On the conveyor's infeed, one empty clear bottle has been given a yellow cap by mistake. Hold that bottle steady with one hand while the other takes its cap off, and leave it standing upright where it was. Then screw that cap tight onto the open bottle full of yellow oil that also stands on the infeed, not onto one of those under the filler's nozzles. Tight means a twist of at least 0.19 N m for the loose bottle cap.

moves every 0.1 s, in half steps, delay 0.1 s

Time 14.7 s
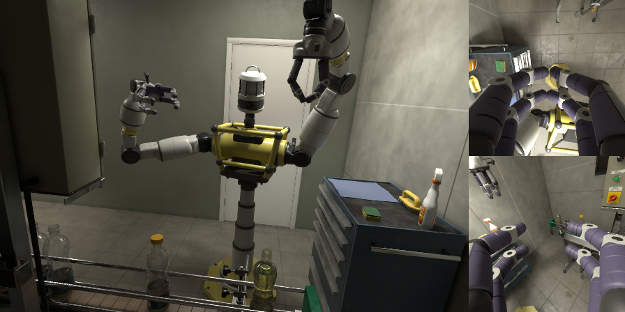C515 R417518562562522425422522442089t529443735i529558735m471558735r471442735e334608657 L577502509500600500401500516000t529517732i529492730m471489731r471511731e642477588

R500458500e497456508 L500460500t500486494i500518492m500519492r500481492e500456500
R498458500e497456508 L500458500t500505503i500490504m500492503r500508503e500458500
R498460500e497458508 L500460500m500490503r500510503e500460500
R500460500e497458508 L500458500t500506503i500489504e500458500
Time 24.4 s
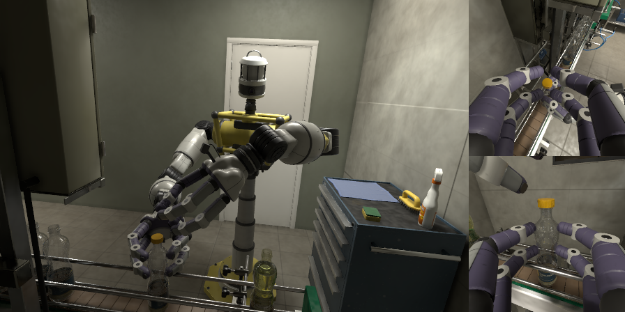C515 R455619397519508402402500481044t529465733i529534733m471531733r471469734e415630593 L464584398423557471465500594013t529519735i529481735m471481735r471519735e603548512

L444504481
L440510483
L455512488
L481516490
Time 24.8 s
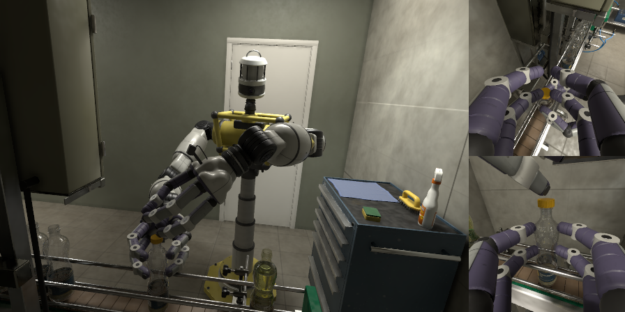C515 R455620397519508402402500481044t530465733i529534733m471531733r471469734e416630593 L454586395423558473466499594013t529519735i529481735m471481735r471519735e588551514

L493528493
R500502500 L496536496
L496534498
L496546498
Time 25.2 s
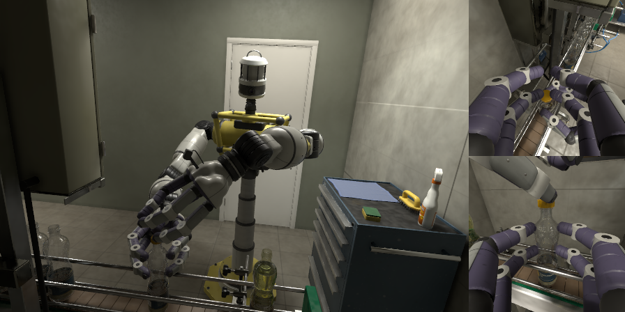C515 R455619397519509402402500481044t529465733i529535733m471531733r471469734e415630593 L453588394423557471465501594013t529519735i529481735m471481734r471520735e584553515

L494554497502498500500r500499500
L496554496502486500500r500499500
L494554499502474498500
L494552501504466500500
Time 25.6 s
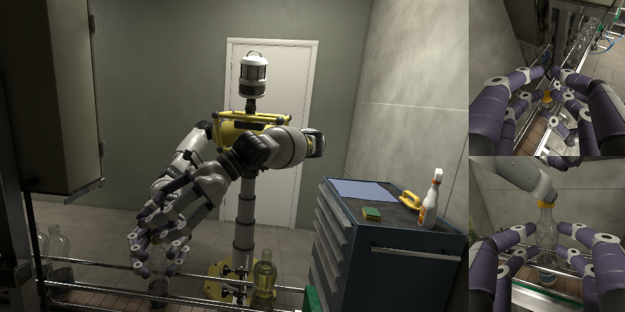C515 R455620397519509402402500481044t529465733i529535733m471531733r471469733e415629593 L453589394426557463456502590013t529519735i529481735m471481734r471519734e591550514

L494552501504462500500
L494554501504460500500m500500502e496426518
L496552502504460500500r500498501
L496552502506460499500r500497501
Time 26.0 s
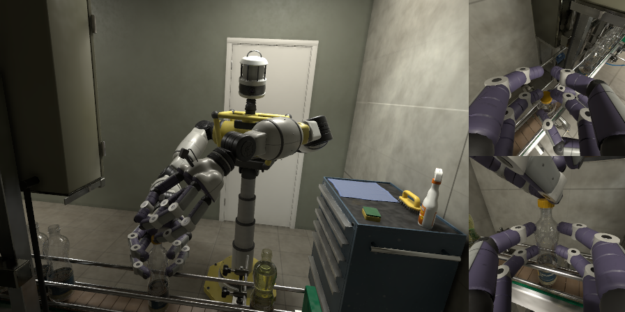C515 R455619397519509402402500481044t530465733i529535733m471531734r471469733e415629593 L453589393436556447437501577013t529519735i529481735m471480734r471521735e594538516

L498554502506460499500r500496500
L498554502508458497500r500495499
L498552502508454497500
L498552502508448497500m500502502r500494498e384488552
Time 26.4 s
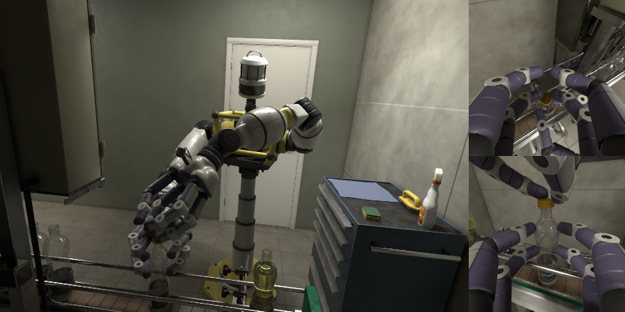C515 R456619397519508402402499480044t529465733i529535733m471531734r471469733e415629593 L454589392454555430417500555013t529519735i529481735m471480734r471521736e577519528

L498550504506442497500e391520542
L498546504504440498500e396552527
R498502496 L496514498500444500500m500510497r500490497e400566525
L496490502498450500500m500510496r500490496e408580522
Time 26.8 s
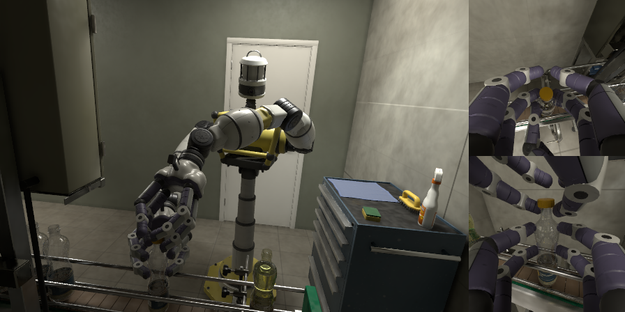C515 R455619397519509402402500481044t530465733i529534733m471531734r471469733e415630593 L455595392483558420402499521013t529519735i529481735m471476738r471522736e558526534

L498486502498456498500m500509496r500490496e406594526
L500490500498466498500m500511495e418586527
L500492502m500512495e449550518
L502490504496492498500m500514494r500490496e481516512
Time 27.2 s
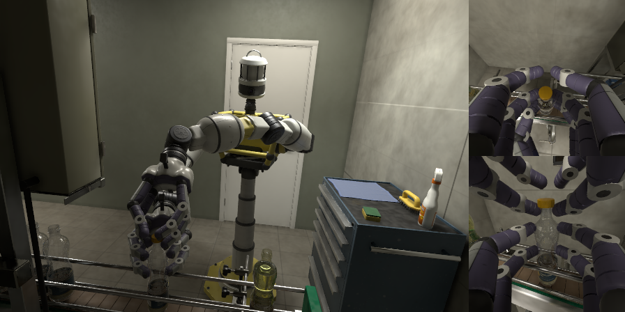C515 R455619397519508402402500481044t530465733i529534733m471531734r471469733e415630593 L455595392501559419400500499013t529519735i529481735m471476737r471521735e543542538

Lm500514494
L500492500m500515493
Lm500516493r500489496
Lm500516492
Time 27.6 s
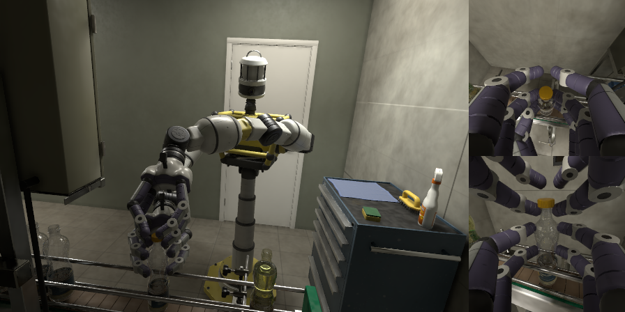C515 R455618397519508402402500481044t530465733i529535733m471531734r471469733e415630593 L455594392502557418400500498013t529519735i529481735m471476737r471521735e543542538

L502494500t500510500i500490500m500505493r500500497
L500500502t500513500i500487500m500500493r500505497
L500502502m500498494r500507497
Rr500527490 L500502504m500498496r500507498e507504493
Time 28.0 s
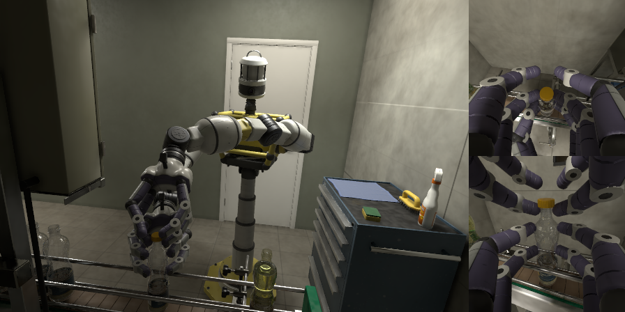C515 R455619397519508402402500481044t530465733i529535733m471531734r471469733e415630593 L456595391502557418400500498036t529531735i529470735m471474731r471527733e543542538

L500504504m500498499r500505499e507508491
L500508502i500499500m500497501r500504501e506508495
Lm500496503r500503502e502508498
R498502500 L498502500m500496504r500501502
